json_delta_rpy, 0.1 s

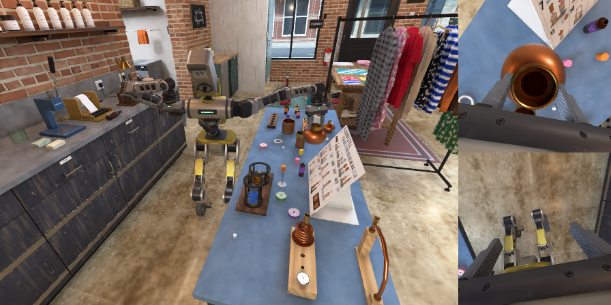R 315 -134 282, 0 0 -100, 0 -100 0, 110. L 144 636 206, 17 7 -98, 35 -94 -1, 67. Base. Camera 1363 323 751, -85 -14 -51, -13 99 -4

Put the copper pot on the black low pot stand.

{"left": {"position": {"x": 17.4, "y": -15.1, "z": -0.6}, "rotation": {"roll": -0.4, "pitch": -0.3, "yaw": -1.7}, "grip": 0.52}}
